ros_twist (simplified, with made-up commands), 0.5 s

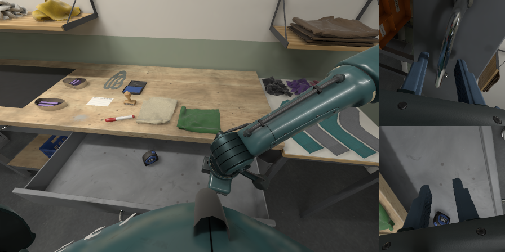R 327 -49 754, 26 1 -97, -96 14 -26, 30. L 219 209 552, 92 -30 -25, 24 -6 97, 36. Base. Head 6 46. Camera 110 8 1186, 69 7 -72, 10 -100 0

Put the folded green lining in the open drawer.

right_twist: {linear: {x: 0.000, y: 0.000, z: 0.000}, angular: {x: 0.00, y: 0.00, z: 0.00}}
right_gripper: {position: 0.030}
left_twist: {linear: {x: -0.032, y: 0.010, z: 0.010}, angular: {x: 0.02, y: 0.00, z: 0.00}}
left_gripper: {position: 0.036}
cmd_vel: {linear: {x: 0.000, y: 0.000}, angular: {z: 0.000}}
head: {pan: 0.00, tilt: 0.00}
